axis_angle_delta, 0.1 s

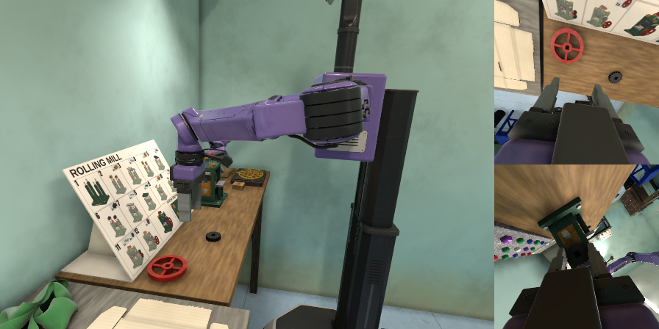R 513 -171 105, -17 86 -47, -93 1 36, 42. L 438 370 155, 0 1 -100, 0 -100 -1, 65. Base. Camera 214 1000 452, 13 -96 -25, -99 -15 4

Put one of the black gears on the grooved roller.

right position: 0.0 0.8 0.1; rotation: 0.32 0.95 0.00 1.0; gripper: 3.0
left position: 0.0 0.0 0.0
base: 0.0 0.0 0.0
